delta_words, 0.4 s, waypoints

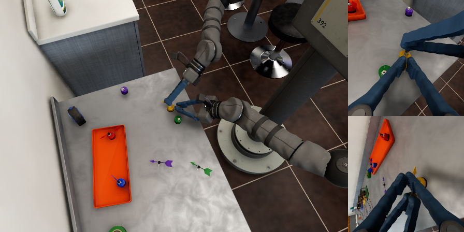R -11 827 463, -61 57 -55, 6 73 68, 0. L 32 846 445, -76 55 34, 40 -1 92, 0. Camera 884, 1 90 43, 100 -1 0

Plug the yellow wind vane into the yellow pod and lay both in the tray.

R right 1 down 4 tipaway 0 open 1 L down 3 tipaway 0
